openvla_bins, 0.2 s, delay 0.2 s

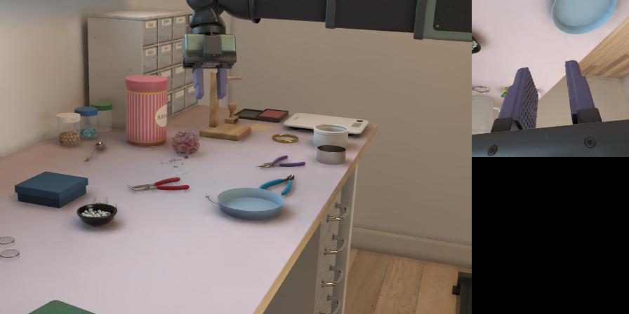R -47 -124 1232, 5 99 -13, 98 -2 22, 30. Camera 433, 4 -96 -28

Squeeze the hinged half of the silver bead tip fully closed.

127 143 132 128 128 128 83
